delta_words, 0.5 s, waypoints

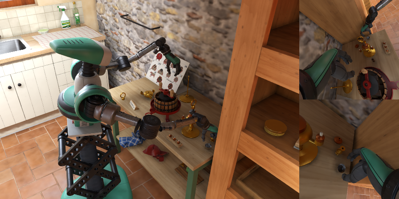R 359 1063 1190, -1 100 -1, 91 1 41, 54, tips 15 12 125, 24 81 125, 6 81 125, -10 41 66, -21 39 60. L 151 786 1526, 0 100 1, -87 -1 50, 29, tips 15 -25 125, 24 -69 125, 7 -69 125, -10 -40 66, -22 -39 60. Base. Camera 1889, 0 55 84, 100 1 0

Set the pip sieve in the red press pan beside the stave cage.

R right 6 down 62 near 1 open 1t500501500i500500500m500500500r500500500l500500500 L right 0 close 1t500500500i500501500m500500500r500500500l500500500 B500500500
